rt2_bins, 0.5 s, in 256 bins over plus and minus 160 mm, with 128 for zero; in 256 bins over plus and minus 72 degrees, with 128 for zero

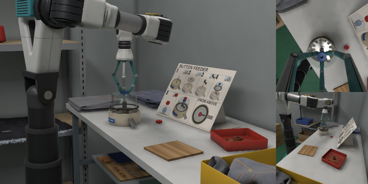R 488 148 156, -2 -2 -100, 36 -93 1, 26, tips 0 -19 198, 16 9 199, -18 10 199. Base. Camera -539 -1318 467, 59 79 -17, 80 -60 0

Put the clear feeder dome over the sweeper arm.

0 128 128 118 128 128 128 239 128 128 128 128 128 128 128 128 128 128 128 128
